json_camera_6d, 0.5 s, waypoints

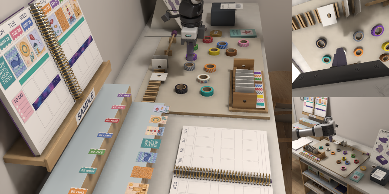R 149 -135 1213, 6 81 58, 22 -58 78, 0. Camera 647, -8 -84 -53
{"arm": {"position": [0.149, -0.135, 1.213], "rotation": [-0.974, -0.085, 0.211, 0.221, -0.579, 0.785], "gripper": 0.000}}

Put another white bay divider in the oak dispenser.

{"arm": {"position": [0.131, -0.131, 1.213], "rotation": [-0.899, -0.270, 0.345, 0.438, -0.552, 0.709], "gripper": 0.040}}
